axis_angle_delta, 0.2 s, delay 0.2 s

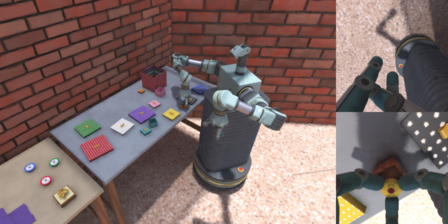R 366 -151 861, 0 0 -100, -81 59 0, 21, tips 0 -20 132, 16 8 131, -15 9 131. L 402 422 1085, 0 0 -100, 69 -72 0, 32, tips 0 -34 130, 16 -14 157, -15 -7 155. Base. Camera 887 1142 1936, -22 -73 -64, -96 29 -1

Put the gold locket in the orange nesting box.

right position: 0.1 0.0 -0.9; rotation: -0.01 -1.00 -0.05 0.6; gripper: 0.6; thumb: 0.0 0.3 -0.1; index: -0.3 -0.2 -0.2; middle: 0.4 -0.2 -0.2
left position: 0.0 0.0 0.0; gripper: 3.2; thumb: 0.0 0.0 0.0; index: 0.0 0.0 0.0; middle: 0.0 0.0 0.0
base: 0.0 0.0 0.0
